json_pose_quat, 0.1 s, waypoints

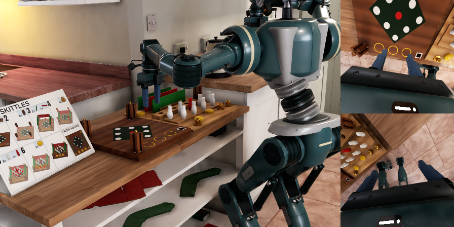R 389 -150 1048, 0 0 -100, 0 -100 0, 110. L 215 494 894, 3 2 -100, 40 -92 -1, 53. Base. Camera -1104 1080 1295, 85 -43 -30, -46 -89 -4
{"right": {"position": [0.389, -0.150, 1.048], "rotation": [0.000, -1.000, 0.001, 0.000], "gripper": 0.110}, "left": {"position": [0.215, 0.494, 0.894], "rotation": [0.007, -0.979, -0.202, -0.017], "gripper": 0.053}, "base": [0.000, 0.000, 0.000]}

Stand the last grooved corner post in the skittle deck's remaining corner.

{"left": {"position": [0.290, 0.422, 0.894], "rotation": [0.006, -0.981, -0.194, -0.027]}}
